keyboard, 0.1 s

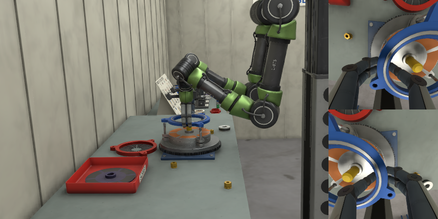R 95 381 1693, 0 100 4, 13 -4 99, 16, tips 0 -20 144, 12 12 146, -12 13 146. L 74 381 1534, -1 100 -4, 13 4 99, 16, tips 0 17 144, 12 -16 146, -12 -16 146. Base. Camera 519, -1 20 98, 100 6 0

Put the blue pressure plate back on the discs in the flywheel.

R> f3 x15 L> f3 x15
